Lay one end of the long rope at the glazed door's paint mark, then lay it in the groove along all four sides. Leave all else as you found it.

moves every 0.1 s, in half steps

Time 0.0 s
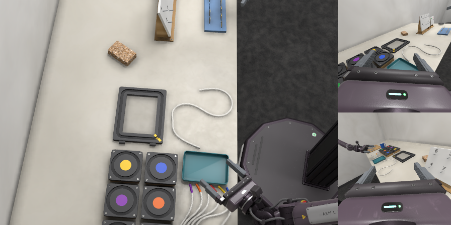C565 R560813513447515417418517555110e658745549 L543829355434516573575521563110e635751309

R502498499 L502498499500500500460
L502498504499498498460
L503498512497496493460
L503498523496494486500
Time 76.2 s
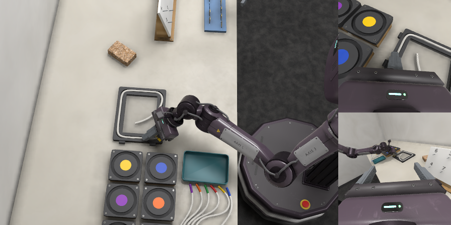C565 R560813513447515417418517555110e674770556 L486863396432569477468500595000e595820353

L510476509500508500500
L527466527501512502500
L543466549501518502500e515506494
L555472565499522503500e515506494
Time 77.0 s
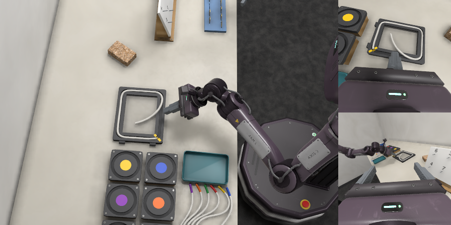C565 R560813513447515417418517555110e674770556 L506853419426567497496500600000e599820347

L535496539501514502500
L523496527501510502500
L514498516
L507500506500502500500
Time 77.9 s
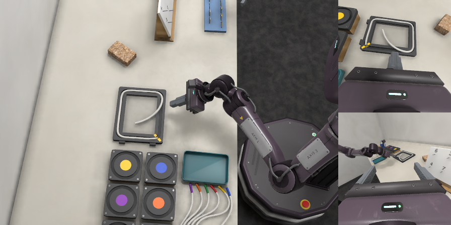C565 R560813513447515417418517555110e674770556 L510853425425567502502500600000e599820347

L483502510501500497500
L466508517500498496500
L458516523e487510556
L465524520501498497500e491508548
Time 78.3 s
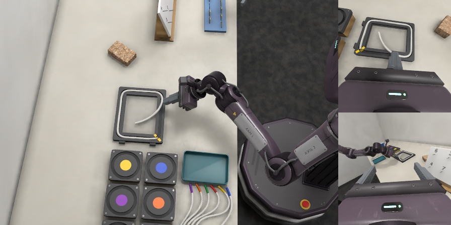C565 R560813513447515417418517555110e674770556 L503855429427568501502500600000e597822355

L479528512501498497500e493504534
L488522503
L497516499
L504516498
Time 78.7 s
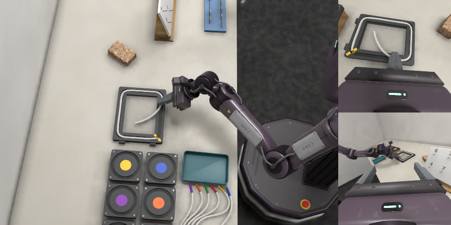C565 R560813513447515417418517555110e674770556 L500860431428569500501500600000e596822359

L504518498
L502514499
L499508498
L499506498
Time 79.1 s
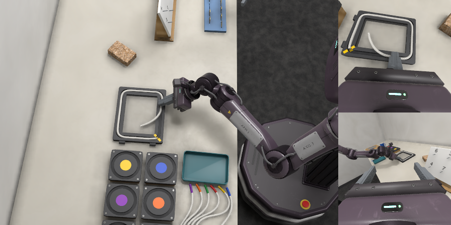C565 R561813513447515417418517555110e674770556 L500863431428569501501500600000e596822359

L499506498499500498500
hold
hold
hold
L500504496
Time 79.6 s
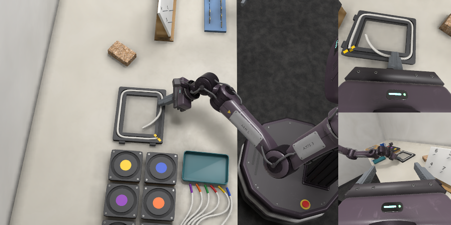C565 R561813513447515417418517555110e674770556 L500863431428569500500500600000e596822360

L499494494500502500500
L499484487500506500500
L497484477502508499500
L498492470502508499500
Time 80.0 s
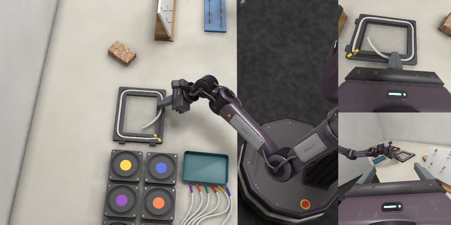C565 R560813513447515417418517555110e674770556 L500861428428570504505500600000e598823357

L503506477
L505516491
L502514499
hold
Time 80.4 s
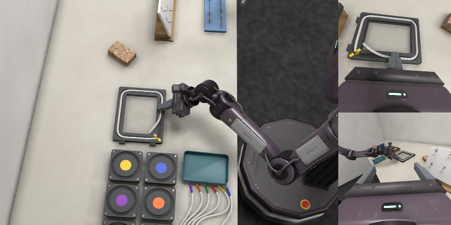C565 R561813513447515417418517555110e674770556 L500863426428569505506500600000e599823355

L500494496
L500484489
L499486478
L500494471
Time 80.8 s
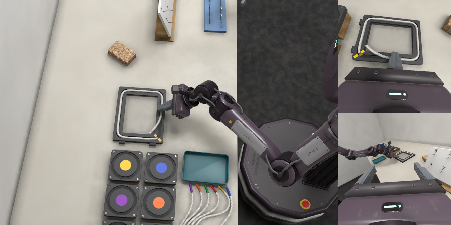C565 R560813513447515417418517555110e674770556 L500861423428570505506500600000e600823354

L501506478
L502516490
L501514497e503504507
hold
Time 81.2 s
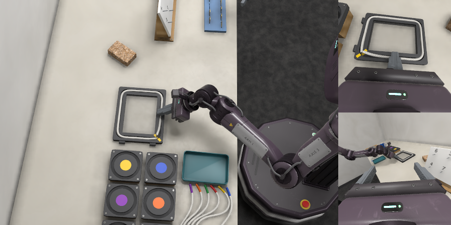C565 R561813513447515417418517555110e674770556 L500863421428569505506499600000e601824353

L502494495
L501486488
L499486478
L499494472
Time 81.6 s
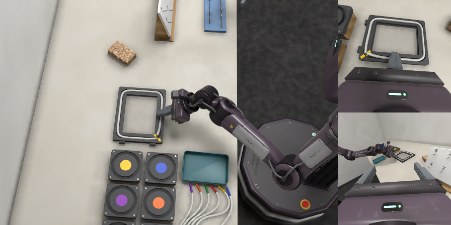C565 R560813513447515417418517555110e674770556 L499861418428570505506500600000e602824351

L499506478
L502514490
L503514497
L502508499
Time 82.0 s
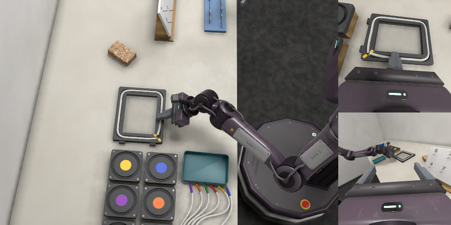C565 R561813513447515417418517555110e674770556 L499863417428569505506499600000e603824350

hold
L502502499
L504494498
L506484499500500500500
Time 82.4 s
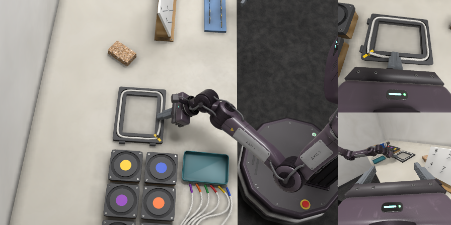C565 R560813513447515417418517555110e674770556 L500862417428570505506500600000e603824350

L519466498500500504500
L532454499
L545458498500500504500e512496477
L548468499
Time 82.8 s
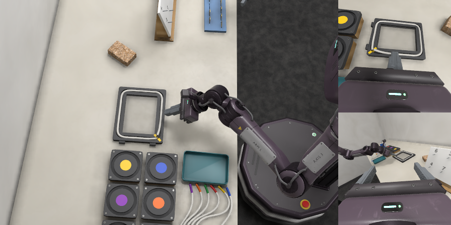C565 R561813513447515417418517555110e674770556 L507854417426567505506500600000e605823345

L544480500502500504500
L535486500502500504500
L523492498
L514494498
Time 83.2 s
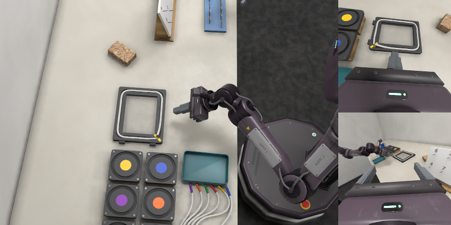C565 R560813513447515417418517555110e674770556 L514851417425566505506499600000e606820340

L508496499
hold
hold
hold
L494502492
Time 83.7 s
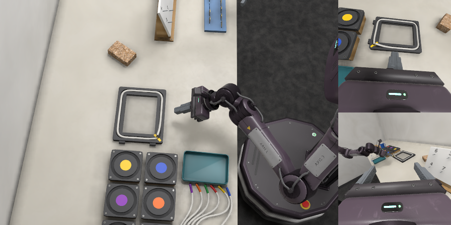C565 R560813513447515417418517555110e674770556 L514851417425566505506500600000e606820339

L485504485500498500500
L468508473499494498500
L453514464500492496500
L451520463500490496500
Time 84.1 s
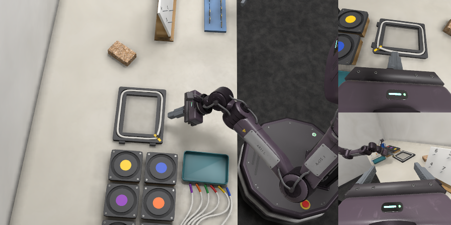C565 R561813513447515417418517555110e674770556 L509852413426567502503500600000e607822342

L455524463500492496500
L465524470501494497500
L476524480499494498500
L488518488500496500500
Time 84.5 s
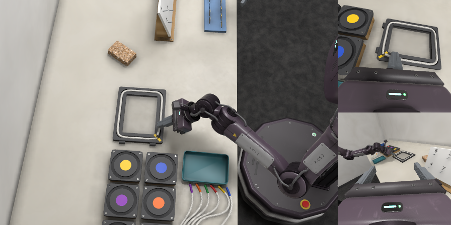C565 R560813513447515417418517555110e674770556 L499859406428569497497500600000e605823345

L497514493500498500500e500504511
L503518497
L504518498
L504512498
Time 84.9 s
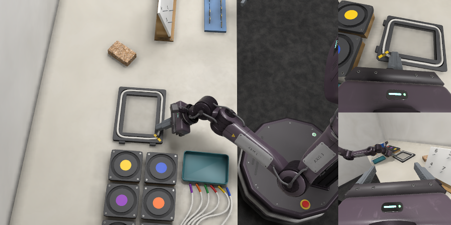C565 R561813513447515417418517555110e674770556 L499862405428569497496500600000e606823346

L501508497
hold
hold
hold
L504492498500502500500
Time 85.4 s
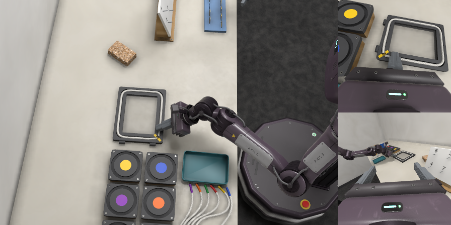C565 R561813513447515417418517555110e674770556 L499863405428569497496500600000e605823346

L509476500500504500500
L522452506501508502500
L540432511501512502540
L555422515501514502540
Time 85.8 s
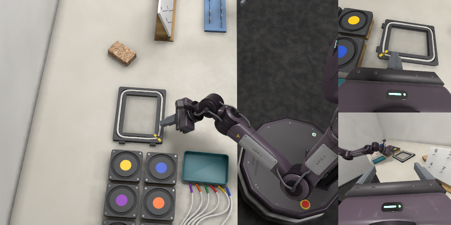C565 R560813513447515417418517555110e674770556 L503854407427568501502500600000e608823343

L561420519501516502540e534512494
L560428517501514502540e534514503
L557440516501512502540e530514504
L548452516501512502540
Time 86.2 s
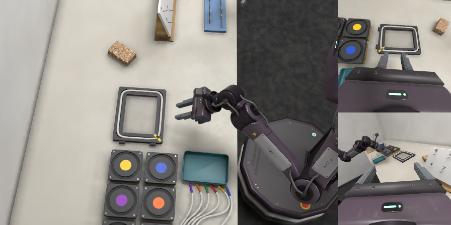C565 R561813513447515417418517555110e674770556 L516838411427567510513500599042e616825341

L537462510500508500533
L525474507500504500500
L515486504500504500500
L508492499
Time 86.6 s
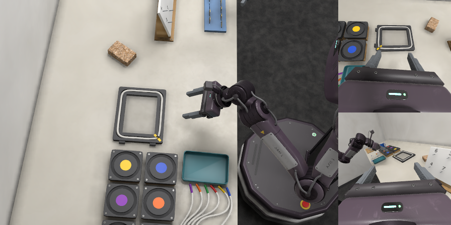C565 R561813513447515417418517555110e674770556 L522832413427567513518500598075e619827343

hold
hold
hold
hold
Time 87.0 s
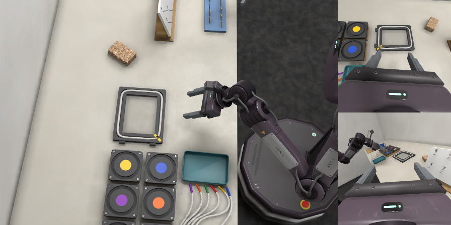C565 R560813513447515417418517555110e674770556 L523832413427567513518500598075e620827344

hold
hold
hold
hold
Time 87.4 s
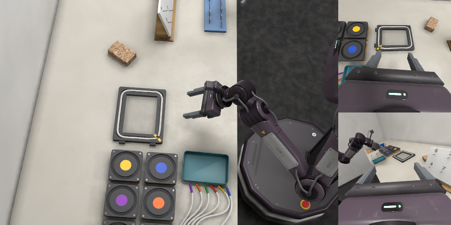C565 R560813513447515417418517555110e674770556 L523832413427567513518500598075e620827344

done
